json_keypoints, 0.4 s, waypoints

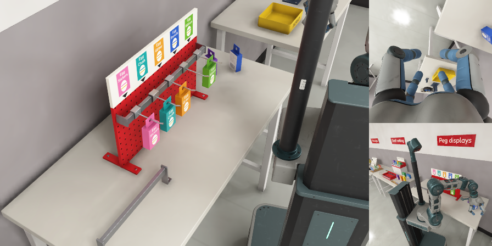R 534 112 277, 30 0 -95, 64 74 20, 66, tips 0 -42 158, 43 0 158, 0 43 158, -43 0 158. Base. Camera -1004 238 1073, 71 19 -67, 26 -97 0
{"arm": {"points": [497.7, 111.3, 391.1, 506.4, 79.5, 267.9, 561.5, 143.5, 285.5], "thumb": [0.0, -42.4, 157.7], "index": [42.7, 0.0, 157.5], "middle": [0.0, 42.8, 157.7], "ring": [-42.6, 0.0, 157.7]}, "base": [0.0, 0.0, 0.000]}

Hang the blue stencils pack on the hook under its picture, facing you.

{"arm": {"points": [512.3, 180.8, 361.6, 530.6, 144.6, 240.7, 543.9, 229.7, 248.2], "index": [43.1, 0.0, 157.5], "middle": [0.0, 42.9, 157.7], "ring": [-42.5, 0.0, 157.8]}, "base": [0.1, 0.0, 0.000]}
